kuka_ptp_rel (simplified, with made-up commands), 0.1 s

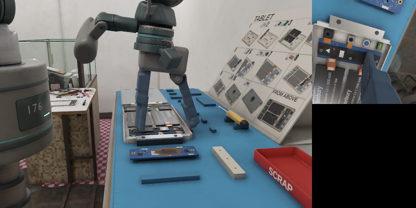R joints 19 44 96 -6 45 -124, 552 -199 42, -12 -4 -99, -93 -34 13, 83. Torso joints 246. Base. Camera 675 -642 203, -21 94 -26, 98 22 0

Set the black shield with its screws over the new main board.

PTP_REL {A1 -0.03, A2 -0.14, A3 0.05, A4 0.03, A5 0.13, A6 -0.01}
GRIP(88.0)
